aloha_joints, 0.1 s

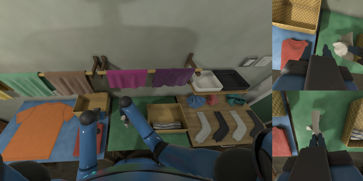R joints -36 14 98 -4 -105 24, 459 45 949, 13 2 -99, 18 -98 0, 10. L joints 1 -12 134 0 -92 -1, 441 219 1007, 49 0 -87, 0 -100 0, 40. Torso joints 765. Base. Head -3 52. Camera 106 -3 1684, 62 -3 -78, -5 -100 0
[0.011, -0.208, 2.332, 0.003, -1.608, -0.013, 0.43, -0.632, 0.248, 1.704, -0.062, -1.834, 0.427, 0.10, 0.765, 0.000, 0.000, 0.000, -0.053, 0.900]

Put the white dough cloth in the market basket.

[0.011, -0.208, 2.332, 0.003, -1.607, -0.013, 0.43, -0.619, 0.227, 1.778, -0.100, -1.848, 0.442, 0.06, 0.765, 0.000, 0.000, 0.000, -0.053, 0.900]
